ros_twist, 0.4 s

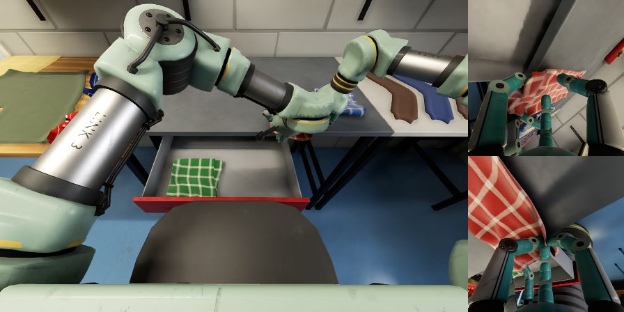R 542 -258 800, 2 21 -98, -93 -36 -9, 2, tips 0 -10 143, 9 4 142, -7 2 142. L 548 -150 810, 68 0 -73, 36 86 35, 40, tips 0 29 146, 24 -14 146, -24 -14 146. Base. Head 0 52. Camera 101 -2 1203, 62 0 -79, 0 -100 0

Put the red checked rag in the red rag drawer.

right_twist: {linear: {x: 0.000, y: 0.000, z: 0.000}, angular: {x: 0.00, y: 0.00, z: 0.00}}
right_gripper: {position: 0.017}
right_thumb: {thumb_x: 0.000, thumb_y: 0.000, thumb_z: 0.000}
right_index: {index_x: 0.000, index_y: 0.000, index_z: 0.000}
right_middle: {middle_x: 0.000, middle_y: 0.000, middle_z: 0.000}
left_twist: {linear: {x: -0.008, y: 0.000, z: -0.001}, angular: {x: 0.00, y: 0.00, z: 0.00}}
left_gripper: {position: 0.020}
left_thumb: {thumb_x: 0.000, thumb_y: -0.004, thumb_z: 0.005}
left_index: {index_x: 0.002, index_y: -0.002, index_z: 0.006}
left_middle: {middle_x: -0.003, middle_y: -0.002, middle_z: 0.006}
cmd_vel: {linear: {x: 0.000, y: 0.000}, angular: {z: 0.000}}
head: {pan: 0.00, tilt: 0.00}
